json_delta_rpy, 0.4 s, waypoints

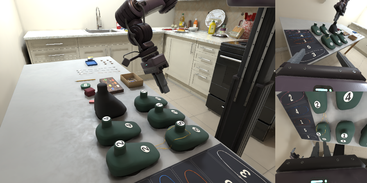R 508 -32 992, -23 45 -86, -21 -89 -40, 13. L 301 322 939, 62 -70 -36, -68 -71 21, 110. Camera 873 353 1247, -49 -75 -45, -84 54 2

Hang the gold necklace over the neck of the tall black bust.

{"right": {"position": {"x": 8.5, "y": 10.3, "z": 3.2}, "rotation": {"roll": -1.4, "pitch": 4.3, "yaw": -1.7}}, "left": {"position": {"x": -0.1, "y": 0.0, "z": 0.3}, "rotation": {"roll": 0.1, "pitch": -0.1, "yaw": 0.0}}}
